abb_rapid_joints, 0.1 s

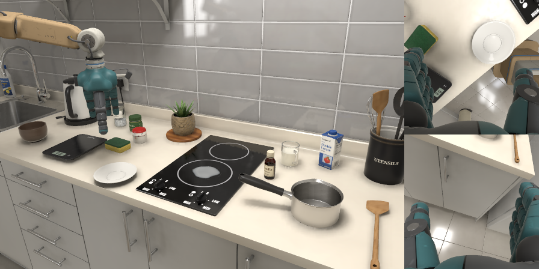R joints 20 34 84 76 -65 23, 641 -267 970, 54 63 -56, 83 -51 22, 156, tips 0 -96 181, 43 93 184, 14 93 184, -14 93 184, -43 93 184. L joints -8 108 106 -74 77 -77, 376 536 1109, 0 0 -100, 0 -100 0, 156, tips 0 97 180, 43 -93 183, 14 -93 183, -14 -93 183, -43 -93 183. Torso joints 591. Camera 451 -596 1488, 22 90 -39, 97 -25 -3
T_ROB_R: MoveAbsJ [19.6,34.2,84.2,76.0,-65.2,23.2], vmax, fine, tool0;
T_ROB_R: g_MoveTo 156.4;
T_ROB_R: Set_thumb [0.0,-95.8,180.6];
T_ROB_R: Set_index [42.7,92.8,183.7];
T_ROB_R: Set_middle [14.2,92.8,183.7];
T_ROB_R: Set_ring [-14.2,92.8,183.7];
T_ROB_R: Set_little [-42.7,92.8,183.7];
T_ROB_L: MoveAbsJ [-7.9,108.4,106.0,-74.3,77.2,-76.8], vmax, fine, tool0;
T_ROB_L: g_MoveTo 156.4;
T_ROB_L: Set_thumb [0.0,96.6,180.3];
T_ROB_L: Set_index [42.7,-93.4,183.4];
T_ROB_L: Set_middle [14.2,-93.4,183.4];
T_ROB_L: Set_ring [-14.2,-93.4,183.4];
T_ROB_L: Set_little [-42.7,-93.4,183.4];
Set_torso [590.6];

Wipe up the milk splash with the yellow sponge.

T_ROB_R: MoveAbsJ [19.6,34.1,84.2,75.8,-65.2,23.2], vmax, fine, tool0;
T_ROB_L: MoveAbsJ [-7.4,107.8,105.9,-74.7,77.9,-76.7], vmax, fine, tool0;
T_ROB_L: Set_thumb [0.0,95.6,180.3];
T_ROB_L: Set_index [42.7,-92.4,183.4];
T_ROB_L: Set_middle [14.2,-92.4,183.4];
T_ROB_L: Set_ring [-14.2,-92.4,183.4];
T_ROB_L: Set_little [-42.7,-92.4,183.4];
